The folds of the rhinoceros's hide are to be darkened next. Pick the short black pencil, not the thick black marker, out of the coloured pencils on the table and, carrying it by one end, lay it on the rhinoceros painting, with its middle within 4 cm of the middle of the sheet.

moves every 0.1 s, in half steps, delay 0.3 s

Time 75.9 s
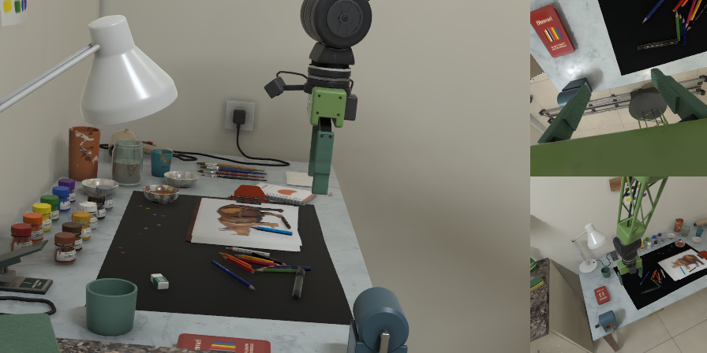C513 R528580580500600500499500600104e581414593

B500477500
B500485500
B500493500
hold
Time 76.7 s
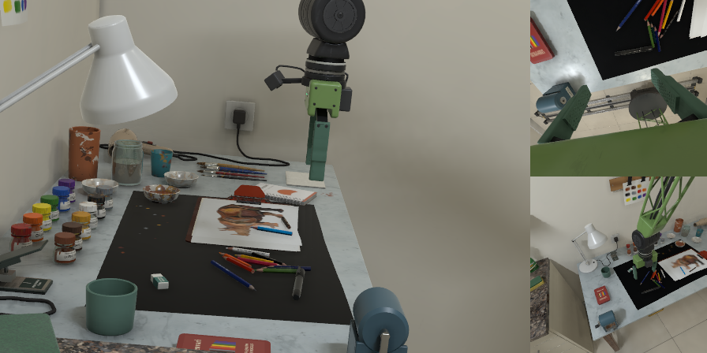C513 R528580596500600500499500600104e581414608

R473530561500508500477
R468538572500510500500
R463542579500510500481
R463544579500510500500
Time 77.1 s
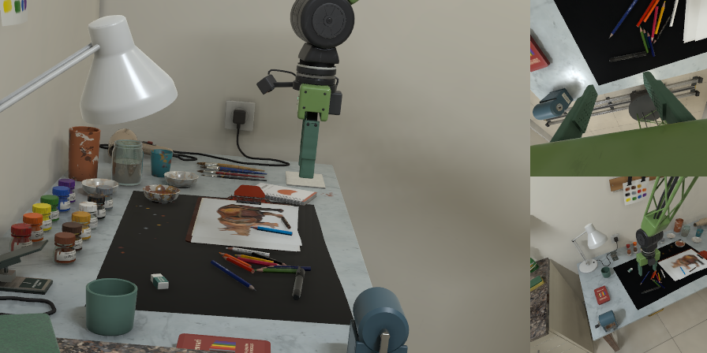C513 R523584606500600500504500600071e576419615

R464546577500512500481
R467550577502512501500
R466552576502510501482
R469552568500510500500
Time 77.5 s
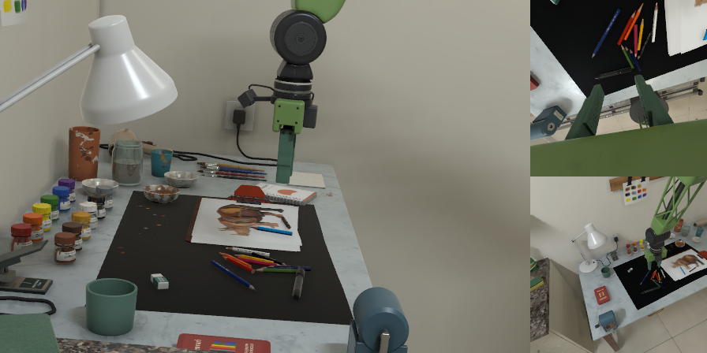C513 R515594623501600500513500599044e569429628

R471550559500510500481
R477544549502508501500
R482540540500506503481
R487532528499504502500
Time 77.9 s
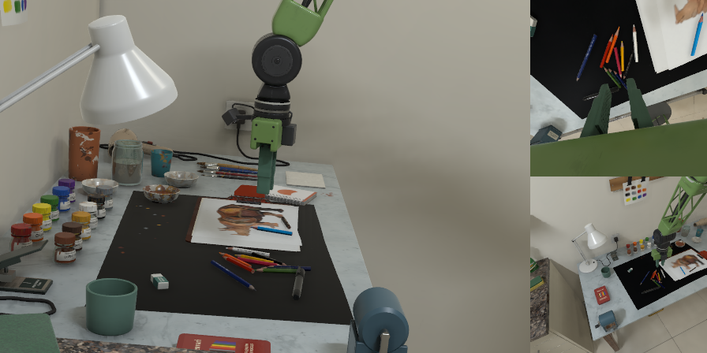C513 R508604637501600500519500598024e564438637

R491526521500504500500
R494518513
R496512507502502501500
R497508503
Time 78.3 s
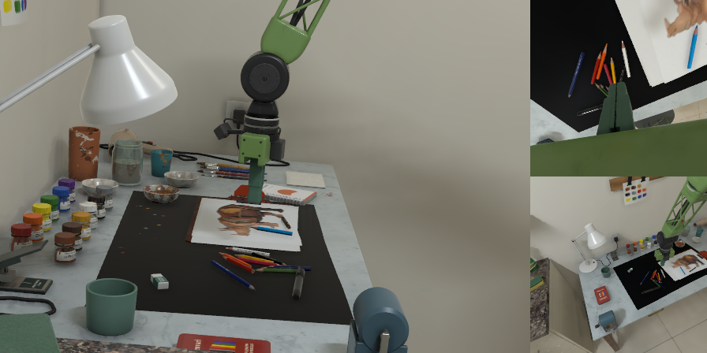C513 R504613646500600500524500597000e560448644

R499506502
hold
hold
hold
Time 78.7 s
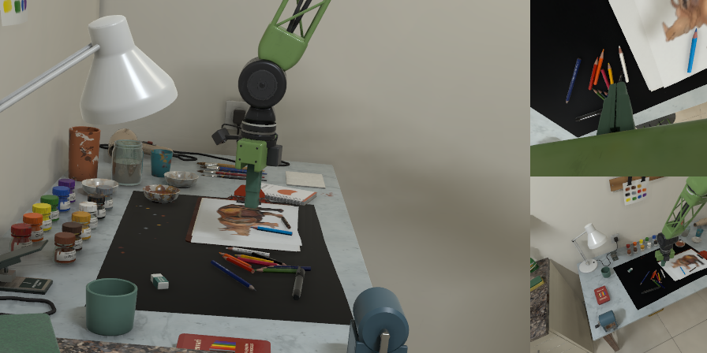C513 R504615647500600500525500597000e559450645

R496530499
R494560498
R491576498
R494572498500502500500
R496560499
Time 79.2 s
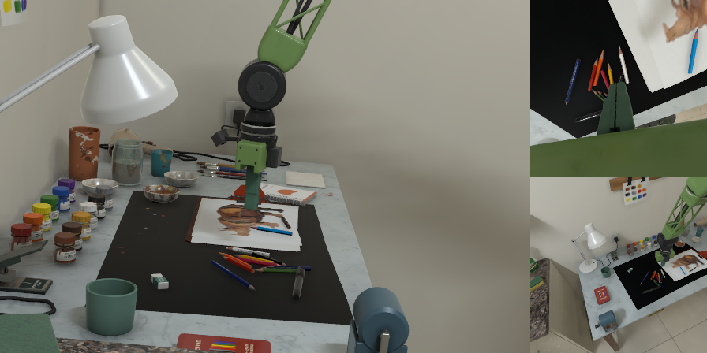C513 R504617647500600500525500597000e558452645

R498548499
R500530500
R500518500
R500512500
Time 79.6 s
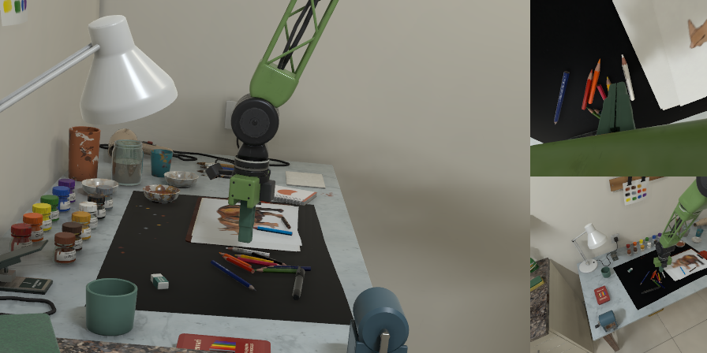C513 R502634646500600500526500597000e553468645

R499506502
R502502507
R504500511500500500516
R504498508
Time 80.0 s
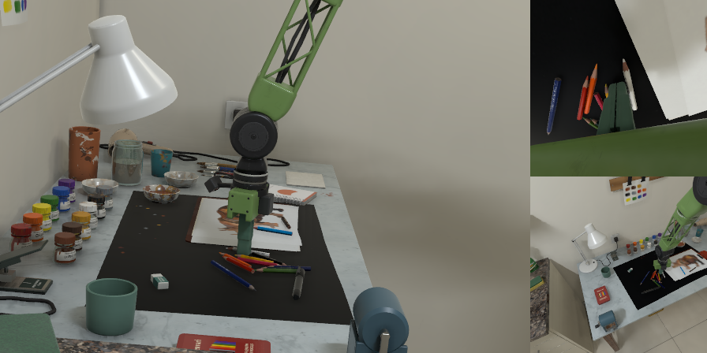C513 R502638646500600500526500597000e552471645

hold
R500500500
R500502500500502500500
R507502501500516500500
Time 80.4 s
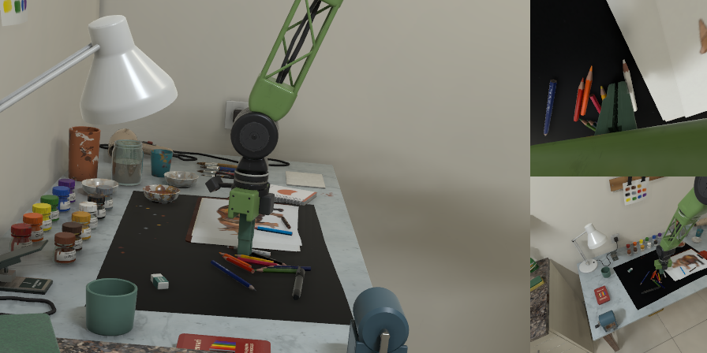C513 R503638648500600500526500597013e553470646

R515502497500530500500
R518502494500536500500
R519502493500538500500
R516502493500538500500
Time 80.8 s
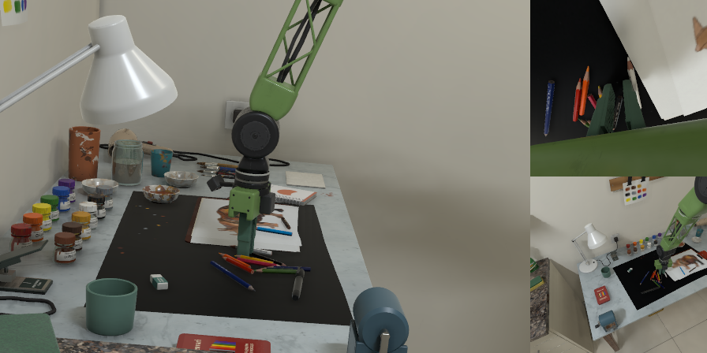C513 R504638648500600500534500594016e553470646

R512502495500536500500
R508504496500522500500
hold
R501506498
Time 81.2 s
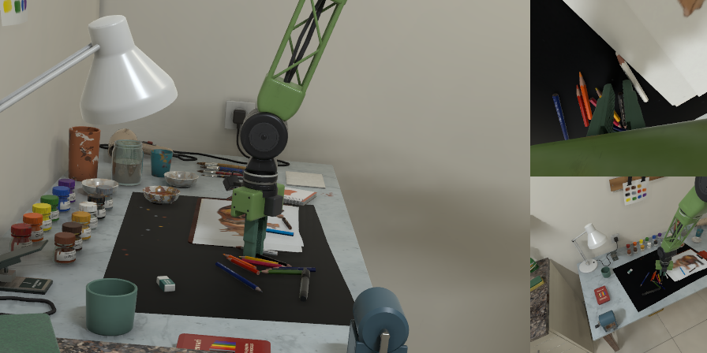C513 R507638647500600500559500581016e553468645

R501506498498500499492
R501506498498500499492
R501506498500500500492
hold
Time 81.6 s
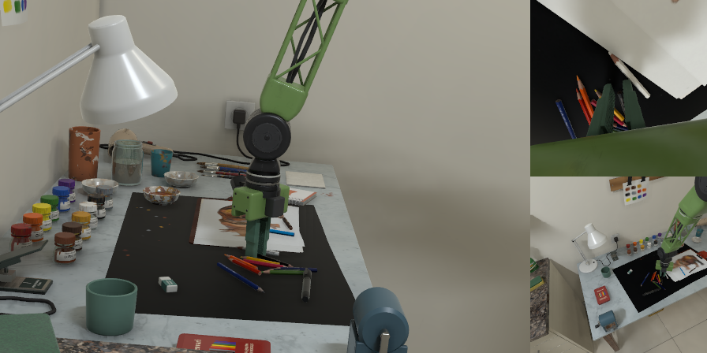C513 R508638647500600500564500577016e553468645

hold
hold
R498502499
hold
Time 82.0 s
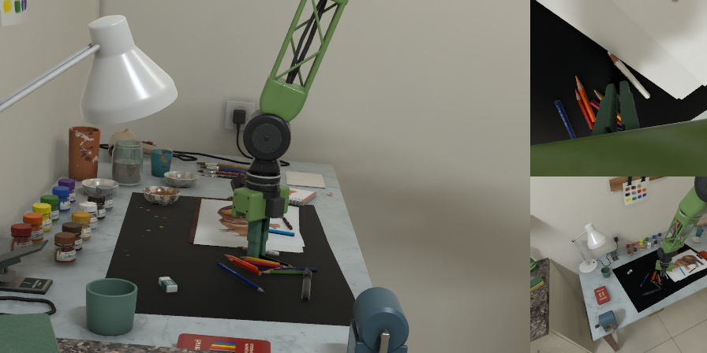C513 R508638646500600500564500577007e553469645

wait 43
R500494500
R499482502
R498464509
R498454514
R501468511
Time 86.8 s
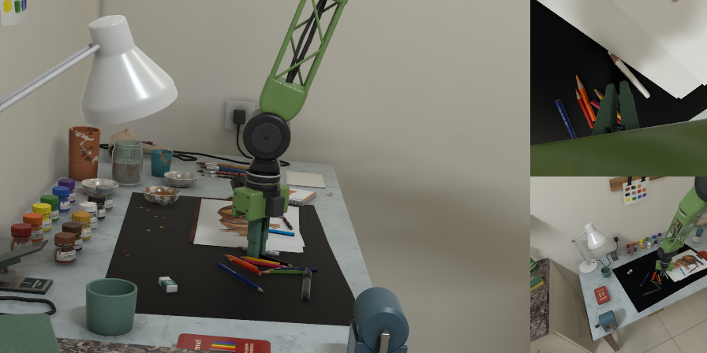C513 R508637646500600500564500577007e554467645

hold
hold
hold
R494494526
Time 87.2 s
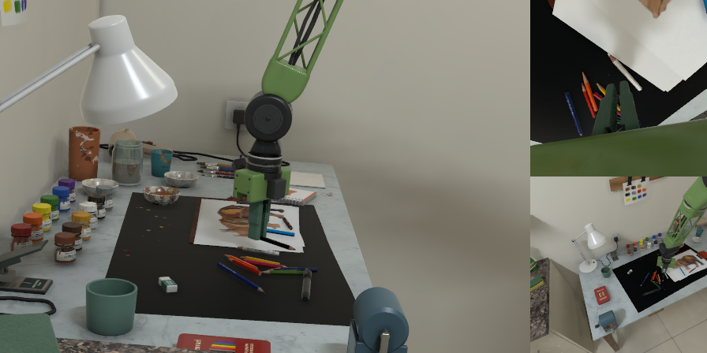C513 R508630649500600500564500577007e555461647

R488488552
R485484574
R484484585
R479488597
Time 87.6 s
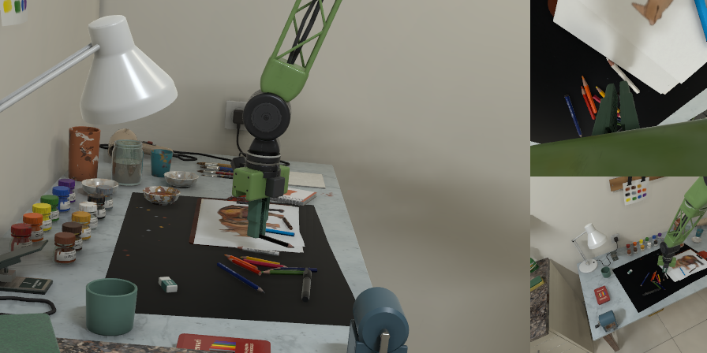C513 R507629654500600500564500577007e556461651

R478492601
R479496603
R479500603
R478508604
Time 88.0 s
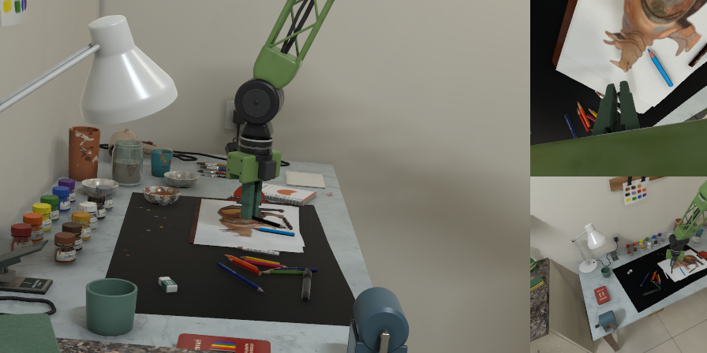C513 R502626675500600500564500577007e557461666

R479516600
R482524584
R486530567
R490530549
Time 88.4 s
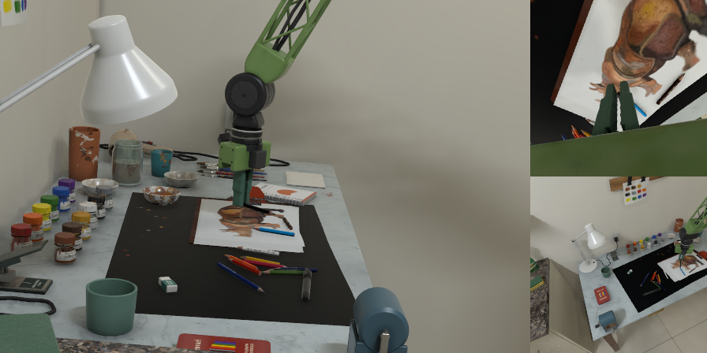C513 R498627695500600500564500577007e558465678

R494530532
R496524517
R498518509
R498510506
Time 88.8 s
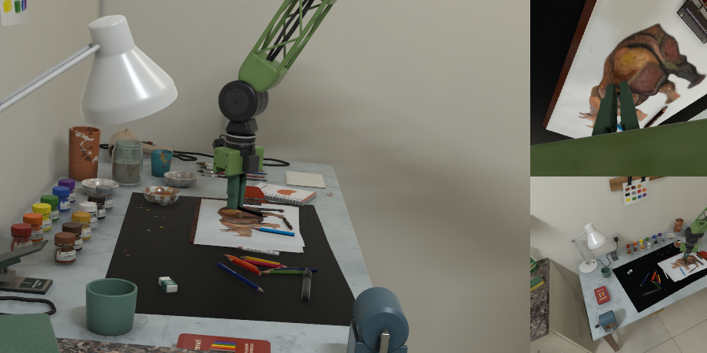C513 R495634709500600500564500577007e559476690

R500506503
hold
hold
hold
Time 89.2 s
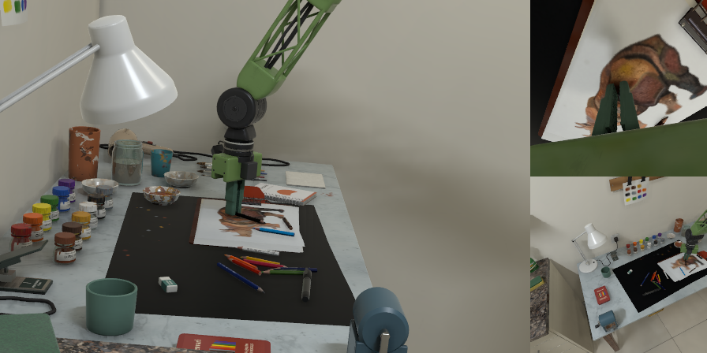C513 R494637711500600500564500577007e558479691

R498500499500500500506
hold
R500500500
hold
R500496500
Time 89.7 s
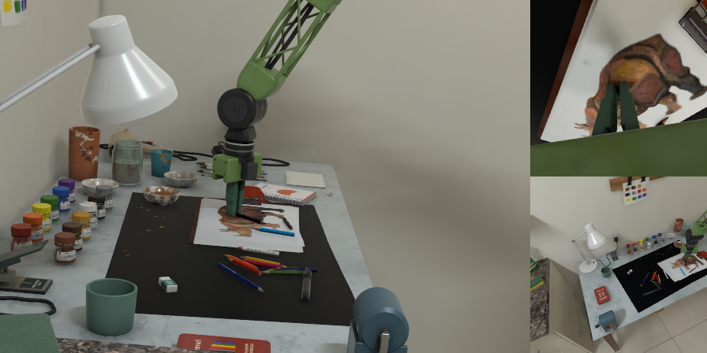C513 R494637710500600500564500577008e558479691

R500486500
R502468501500500500526
R506446499
R514426496500500500540
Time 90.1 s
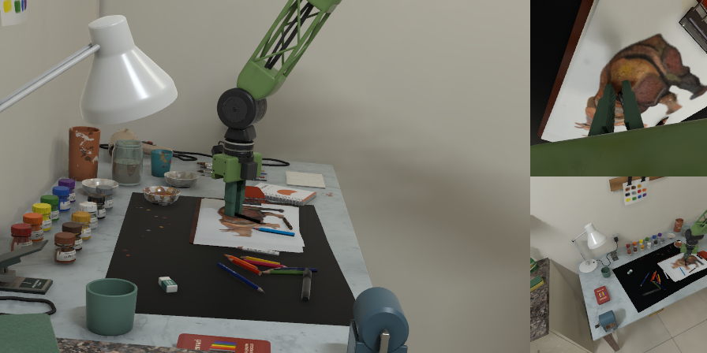C513 R494636710500600500564500577014e559478691

R522412492500500500540
R528408492501500498540
R530414492500500497540
R529432490498500499540
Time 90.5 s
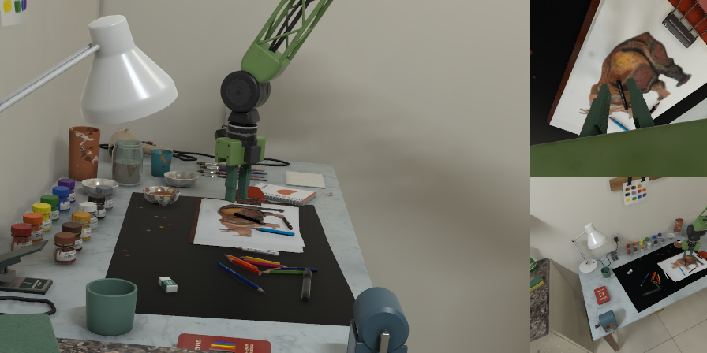C513 R497623710500600500564500577042e562463690

R524452494
R514472496
hold
hold
